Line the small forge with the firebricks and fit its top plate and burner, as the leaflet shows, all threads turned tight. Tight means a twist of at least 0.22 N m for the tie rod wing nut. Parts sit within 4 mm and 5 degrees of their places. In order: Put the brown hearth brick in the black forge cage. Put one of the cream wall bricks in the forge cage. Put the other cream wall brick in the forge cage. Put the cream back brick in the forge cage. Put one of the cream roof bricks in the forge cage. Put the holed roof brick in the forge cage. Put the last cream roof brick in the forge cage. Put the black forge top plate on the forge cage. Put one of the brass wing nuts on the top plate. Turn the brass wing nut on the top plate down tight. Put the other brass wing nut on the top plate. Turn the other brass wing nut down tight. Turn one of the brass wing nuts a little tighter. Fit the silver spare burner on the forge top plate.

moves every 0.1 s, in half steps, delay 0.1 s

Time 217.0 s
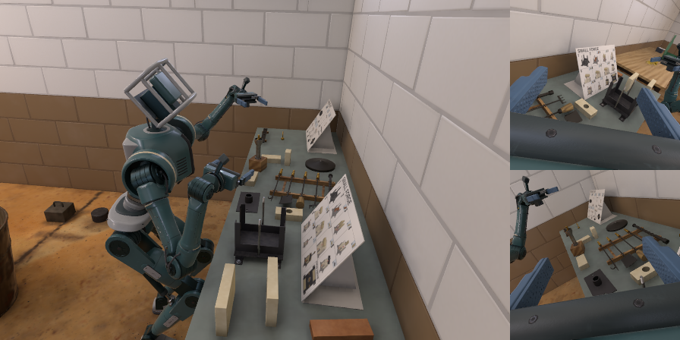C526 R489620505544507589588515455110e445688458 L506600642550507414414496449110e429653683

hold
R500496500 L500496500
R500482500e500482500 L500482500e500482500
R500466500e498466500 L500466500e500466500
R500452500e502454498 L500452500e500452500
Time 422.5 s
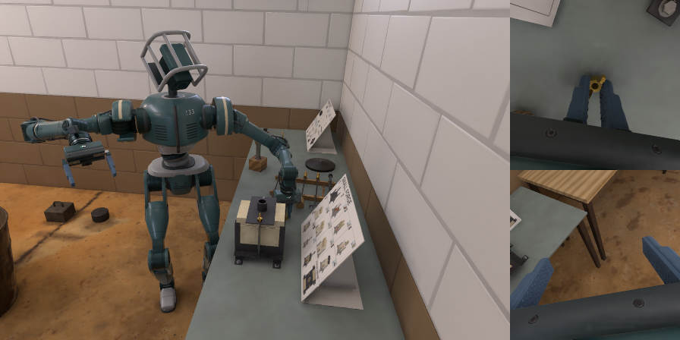C526 R381621475550554433420500440110e291608551 L540703549500600500401500488014e536649624

L500512500
L500500500
hold
hold
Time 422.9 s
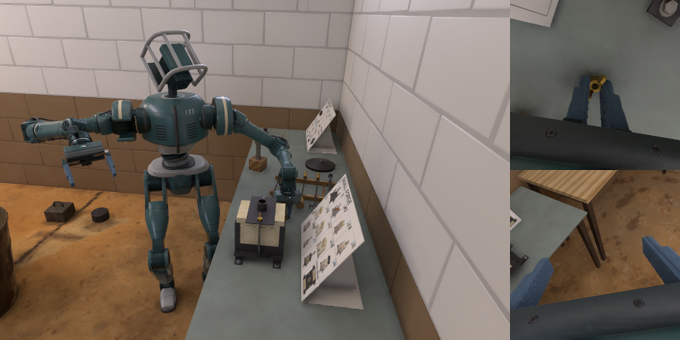C526 R381621475550554433420500440110e290608551 L540703549500600500401500488014e536649624

hold
hold
hold
L500500500500500500516
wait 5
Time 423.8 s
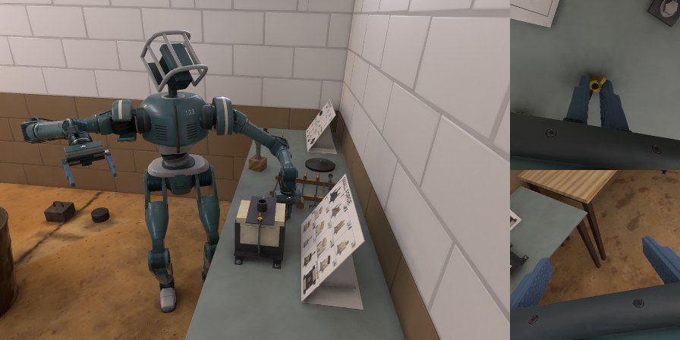C526 R381621475550554433420500440110e291608551 L540703549500600500401500488018e536649624

hold
hold
L500498500500508500500
L500498500500526500500
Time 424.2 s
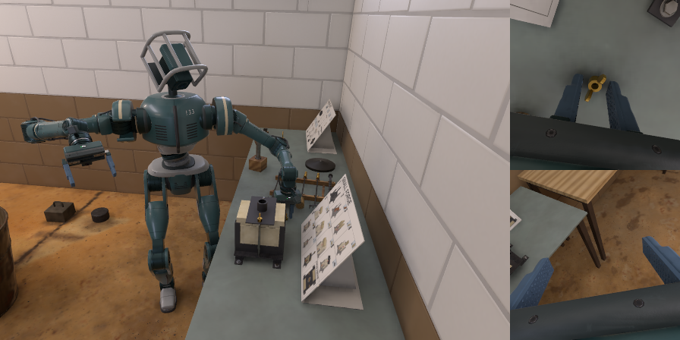C526 R381621475550554433420500440110e291608551 L540703549500600500401500489030e536649624

L500498500500542500500
L501498499500548500500
L501498499500540500500
L500500500500520500500
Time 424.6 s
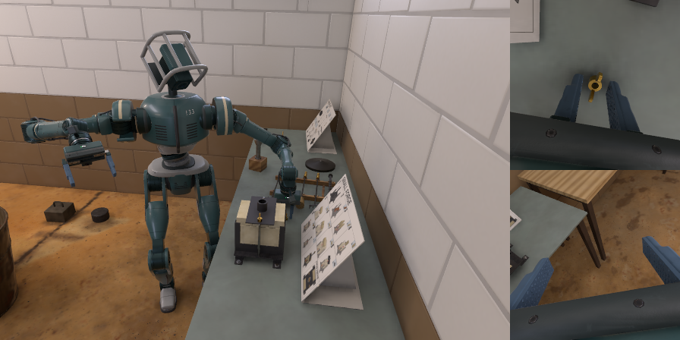C526 R381621475550554433420500440110e291608551 L540703549500600500402500518030e538646624

hold
hold
hold
L500508500501502501500
L500514500503504503470
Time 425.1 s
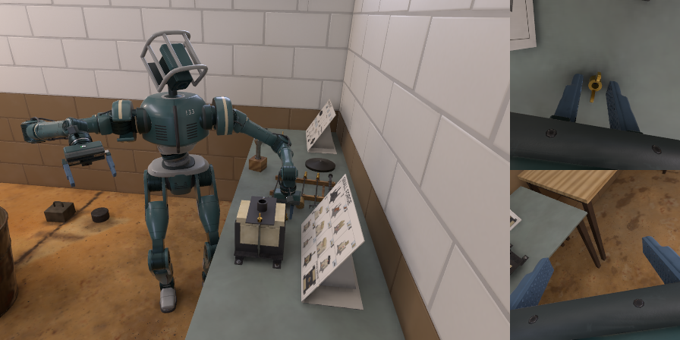C526 R381621475550554433420500440110e291608551 L540703549500600500403500523030e538645624

hold
L500502500500502500500
L500500500
hold
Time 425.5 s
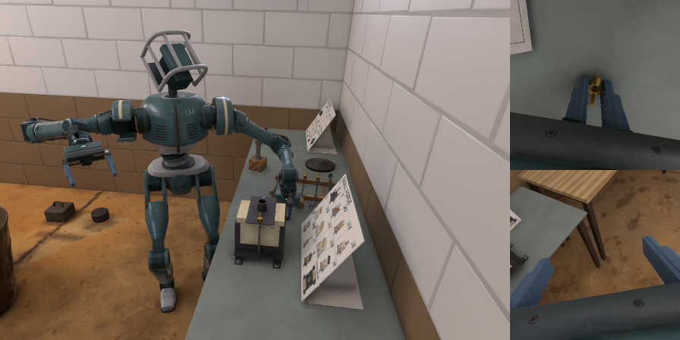C526 R381621475550554433420500440110e291608551 L540704549499600501403499525015e538646623

hold
L500498500
L500486500
L500472500
L500460500
L500456500e506490500
